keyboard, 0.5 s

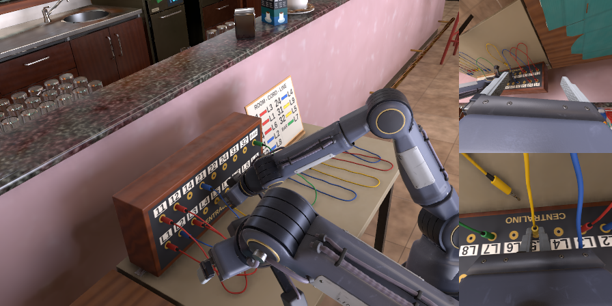R -73 748 973, -58 70 41, -57 0 -82, 13. L -28 506 494, -27 80 54, -89 0 -45, 110. Base. Camera 832, -4 51 86, 100 8 0

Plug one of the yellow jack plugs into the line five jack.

R> a6 w4 x13
